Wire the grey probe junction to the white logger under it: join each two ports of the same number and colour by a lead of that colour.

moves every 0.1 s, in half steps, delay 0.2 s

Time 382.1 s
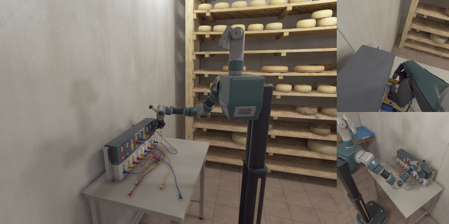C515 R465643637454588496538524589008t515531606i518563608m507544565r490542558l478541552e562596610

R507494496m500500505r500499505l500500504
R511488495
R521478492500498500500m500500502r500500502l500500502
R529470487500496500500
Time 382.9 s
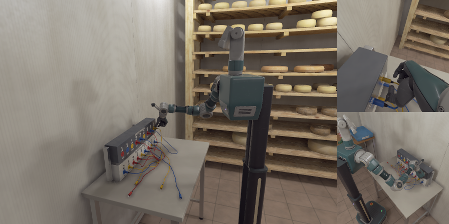C515 R472637635453588495535524591013t517527606i518567608m507544574r490540566l479539559e569594613

R524492429504470503500
R498498413504470503500e513502498
R481504402504470503500e492510493
R474504396504470503500e482516487
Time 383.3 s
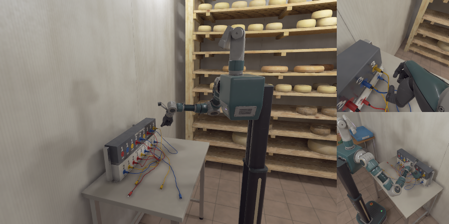C515 R481633625453588489517522596013t517527606i518567608m507544574r490540566l479539560e582592616

R474504396504472503500e477520482
R474504396502472504500e474520480
R476506396502470504500
R474504396504470503500
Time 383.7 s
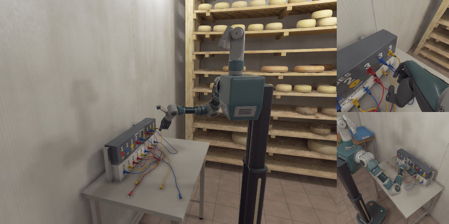C515 R476634604455587481496519598013t517527606i518567608m507544574r490540566l479539560e578595614

R474504396504470503500
R474504396504470503500e465522471
R474504396503470505500e465518471
R475504398503472505500e463518467
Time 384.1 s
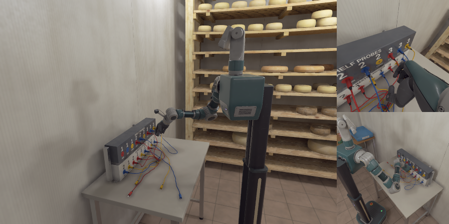C515 R471635582458587474475516595013t517527606i518567608m507544574r490540566l479539560e572601607

R475504398504472503500e461520464
R474504396504470503500e459518460
R471504396502470504500e458516458
R474506396502472504500e459514458
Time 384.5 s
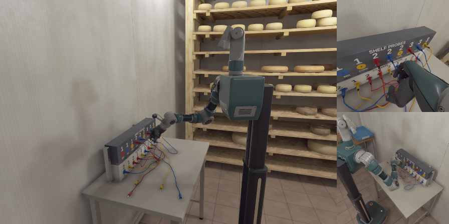C515 R465636560462587468455513588013t517527606i518567608m507544574r490540566l479539560e563605600

R474504396504472503500e458512457
R474504396504470503500e457508455
R474508401505470504500e459506456
R475518407505472504500e463504458
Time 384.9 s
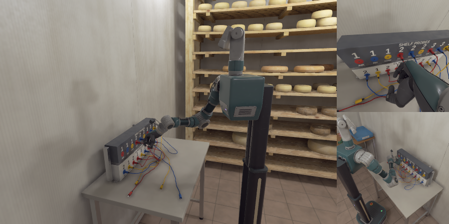C515 R459637538467587462437510577013t517527606i518567608m507544574r490540566l479539560e554608590

R475538421502472504500
R476560436502470504500
R480580452504470503500
R482592460504472503500
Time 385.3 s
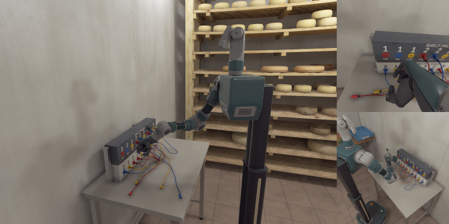C515 R454642519474587458422506562013t517527606i518567608m507544574r490540566l479539560e546609581

R483596466502472504500e485500479
R483592471503472505500e481496480
R486582482503474505500
R495570489504476503500
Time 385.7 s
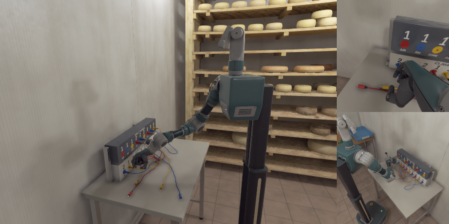C515 R450660509482588456410503544013t517527606i518567608m507544574r490540566l479539560e544610576

R498548496503480501500
R502530499501488502500
R502512499501494502500
R504504498500498500500
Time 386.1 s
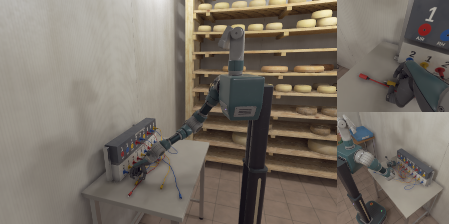C515 R448675506488588455404501527013t517527606i518567608m507544574r490540566l479539560e540609573

hold
hold
hold
hold
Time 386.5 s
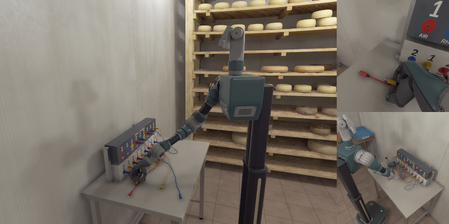C515 R448676506489588455403500524013t517527606i518567608m507544574r490540566l479539560e540609573

R502500499
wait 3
R500504500500498500500t500503501i500498500
R498508501t501507498i501493497m500500499r500500499l500500499
R496510500t500501500i500498500m499500500r499500500l499500500
R496510500t501504498i501495498m500500499r500500499l500500499
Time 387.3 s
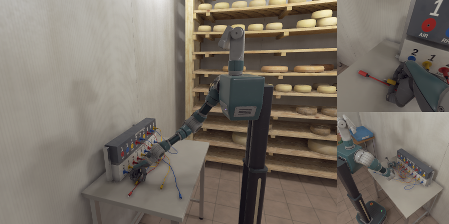C515 R447677506489588454403500524011t517529606i518566608m507544574r490540566l479539560e539609572

R494506501t501512495i502488495m500500497r500500497l500500498
R491502500t500499500i500499500m500500501r500500501l501500500
R491500500t499496502i499504503m500500501r500500501
R491500500t499492504r500500502l500500502
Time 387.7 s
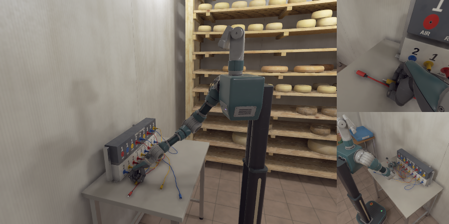C515 R446679507489588454403500524000t518538603i519556604m506544572r490540564l479539558e538608571

R494502501t499494504
Rt500498501
Rt500501500
hold
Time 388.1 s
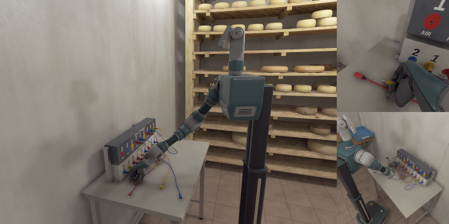C515 R444679507489588454403500524008t518530606i518563608m506544574r490540566l479539560e537608570

hold
hold
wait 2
R502502499501498502500r499501501
R503506496
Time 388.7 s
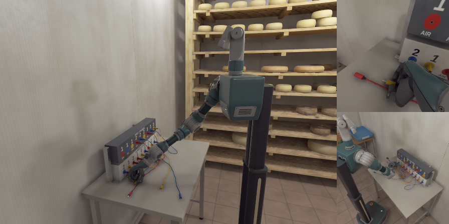C515 R444679507489588454403500524007t518531606i518563608m506544574r490540566l478539560e537608570

R503508496
R503510496
R502510499
Ri500499500
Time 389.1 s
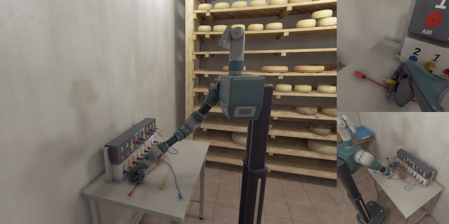C515 R444681507489588454403499523007t518531606i518563608m506544574r489541567l478539560e537608569

R504506498t500505500i501495500r501500499
R504504498
Ri500495500
Rt499499500i499500500
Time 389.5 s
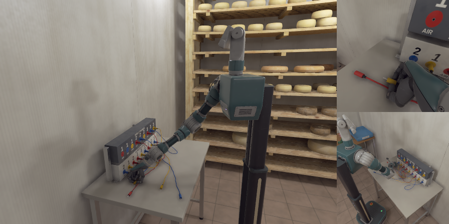C515 R444681507489588454403499523006t518531606i518562608m506544574r490541567l478539560e537608569

R504502498t499502498i500497498m500500499r500500499l501500499
Rt500505497i501494497m500500497r500500497l501500497
Rt500507497i501492496
Rm500500497r500500497l501500497
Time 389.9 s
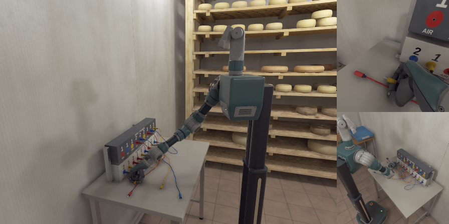C515 R444681507489588454403499523003t518534606i518559608m506544574r490541566l479539560e537608569

Ri501493497m500500497r500500497l500500497
Rt500507497m500500497
R502500499500498500500m500500497r500500497l500500498
Ri501493497m500500497r499500497l500501498
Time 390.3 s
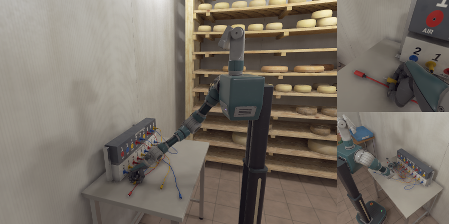C515 R444681507489588455403499523001t518534605i519557607m507544569r491540561l479539555e537608569

hold
Rt500508497m500500497r500501497l500501498
R504498503
R505490506
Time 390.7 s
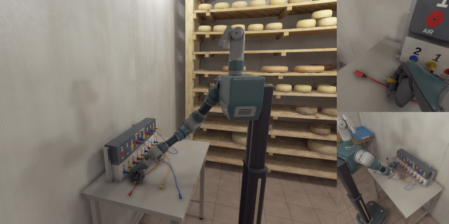C515 R444681507489588454402500522001t518535606i518557607m507544566r490540559l479540553e537608569

R509480513500502500500t500506498m500501498r499501499l500501499
R512468523500504500500t500504499i501495498
R515460528497512499500t501503499i501496498m500501500r499501500
R519456533497520499500r500501501l500500501
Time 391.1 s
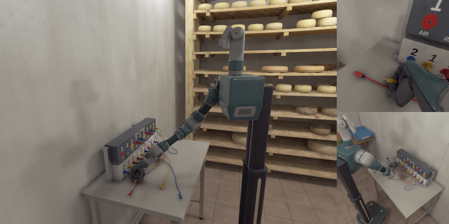C515 R445678509489588455403500523001t517535606i518557608m507544563r490542556l478541551e538608572

R522458534496528497500t501504498i501495498m500500502
R521460532495534498500t500504498i500496498
R520464530495536498500t500505498i500495498l501500500e530514507
R518468527494538496500t500506497i501494497m500500499r500500499e527512500
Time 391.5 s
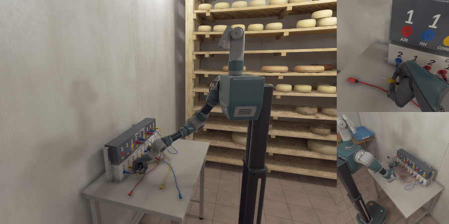C515 R448670517483587455408502539002t518534606i519557608m507545564r490542557l478541552e544609579

R517470525495538496500e523512493
R517472520496538497500t501507497i501493496l500500499e522514486
R518472522495538498500t501508497i501492496m500500499r500501499
R516472523495538498500t502508496
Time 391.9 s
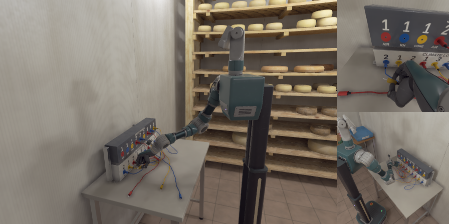C515 R451663523473586457422506562002t517534606i518557608m507545564r490542557l478541552e551612579

R516472523494536496500i502492496
R515472521495536496500t501508496
R515472521496538497500t500507497i501493496
R515472521496538497500t500506498i500494497
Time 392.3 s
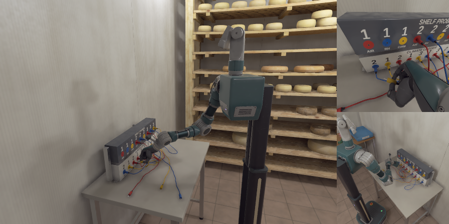C515 R454657529463585462442511580001t518534606i519557608m507545563r490543556l478541551e555615576

R518472522495538498500t501507497i501493496e502506481
R516472523494538496500t502508496
R516470523494538496500t501507496
R515470521496538497500t501505498i501496498
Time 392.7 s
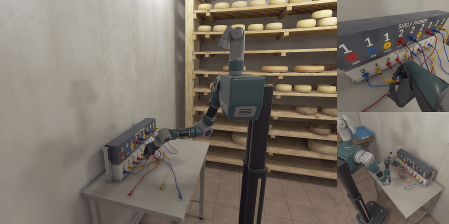C515 R457651534456585470466515593001t517534606i519557608m507545563r490543556l478541551e557617571

R515472521496538497500t501504499i500496498m500500501
R515472521495538496500t501505498r500499500
R511474521494538496500t501504499
R506476521495538498500t501504498r500499501l501500501e479496477
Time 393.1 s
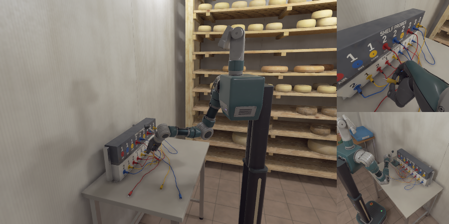C515 R459646539451585479490519598002t517534607i519557608m507545563r490543556l478541551e556618565

R492484520496536497500m500500501
R476494519496534497500
R465502515496526497500
R462506513497518499500
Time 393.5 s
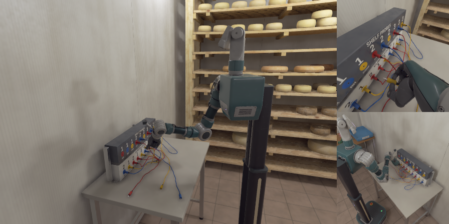C515 R459642545449585490520523595002t518534607i518557608m507545564r490542557l479541552e552618560

R465504511500510500500
R477502507500504500500
R488500504
hold
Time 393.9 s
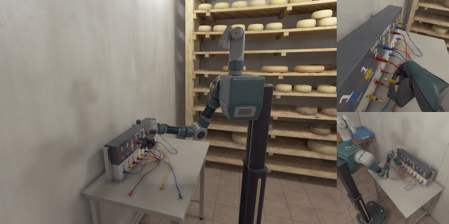C515 R451643548449586495531524592002t518534607i518557608m507545565r490542557l479541552e545615555

R501500497
hold
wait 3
R491496500498500496500
R481494503497498490500
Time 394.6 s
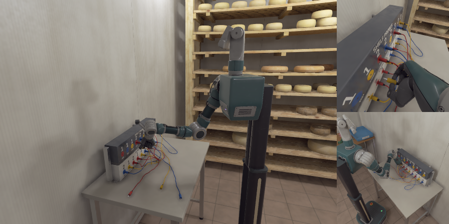C515 R450643548449586495531524592002t518534607i518557608m507545565r490542557l479541552e543614555

R477492503496498488500
R477492503497500490500
R477492503497500495500
R479494504498500496500
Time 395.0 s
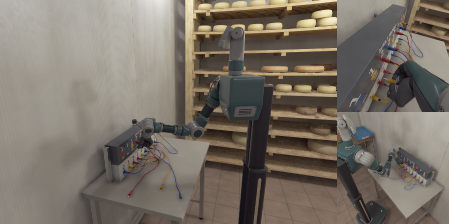C515 R447643549454588493531524592002t518534607i518557608m507545565r490542557l479541552e539612554

R487498502
R492498502
R494500501
R494498501
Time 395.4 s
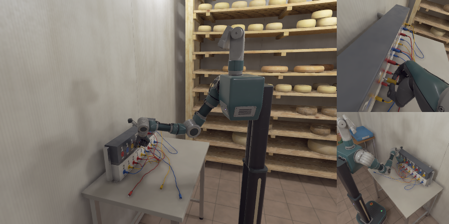C515 R443642550457590492532524591002t518534607i518557608m507545565r490542557l479541552e534608553

R496498500
R496498500
hold
hold
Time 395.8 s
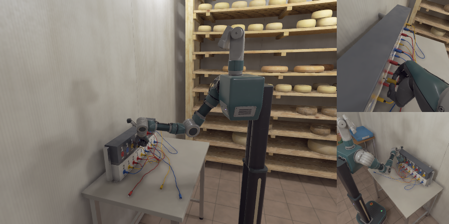C515 R441642550457590492532524591002t518534607i518557608m507545565r490542557l479541552e533608553

R502498499
hold
Rt500506498i501495497m500500501r500500501l500499501
Rt501511495i502490494
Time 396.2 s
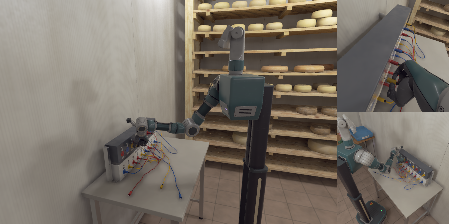C515 R440642550456590492532524591002t518534607i518557608m507545565r490542557l479541552e532607553

Rt502516492i503486491
R499498498t502516491i503485491m500500499r500501499l500501499
R497498499m500500498r500501498
R495496498t502516491i503484490
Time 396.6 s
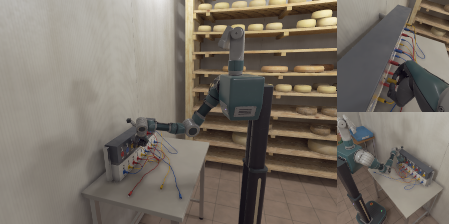C515 R440642551456590492532524591001t517535606i518557608m507545565r490542558l478541553e532607553

R493496499t503519488i504481487
R490498498t504522485i505479484m500500499l500500499
R487498497t504525483i505476481
R488496499t505527481i507474479
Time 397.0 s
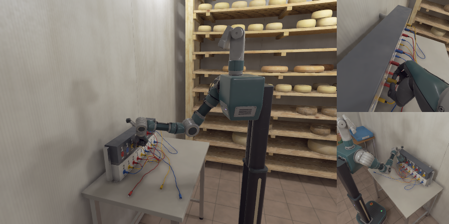C515 R440642551457590492533524591000t517536606i519557608m507545564r490543557l478542552e531607553

R487496502t505529478i507472476
R483496502
R483496502t506528478
R487496502i507471475
